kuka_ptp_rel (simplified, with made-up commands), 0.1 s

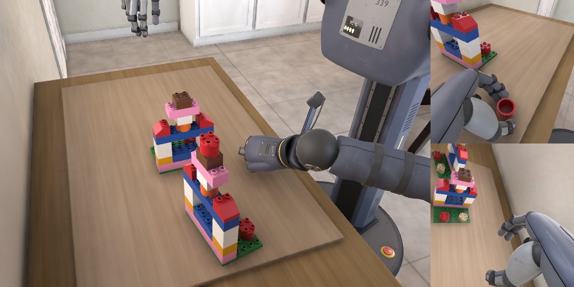R joints 117 73 -101 105 104 -65 -4, 516 -314 254, 0 0 -100, 81 59 0, 60, tips 15 9 124, 24 84 125, 7 84 126, -9 40 66, -21 39 60. L joints 49 40 -64 105 95 -55 5, 416 17 30, -50 -36 -79, -59 81 0, 36, tips 15 -21 124, 23 -72 125, 6 -72 125, -10 -40 66, -21 -39 60. Torso joints 630. Base. Camera 902 474 576, -47 -63 -62, -81 59 1

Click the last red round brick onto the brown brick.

R: GRIP(59.4)
L: GRIP(28.7)
L: SET_thumb({thumb_x 0.0, thumb_y -1.3, thumb_z 0.0})
L: SET_index({index_x 0.0, index_y 1.5, index_z 0.0})
L: SET_middle({middle_x 0.0, middle_y 1.9, middle_z 0.0})
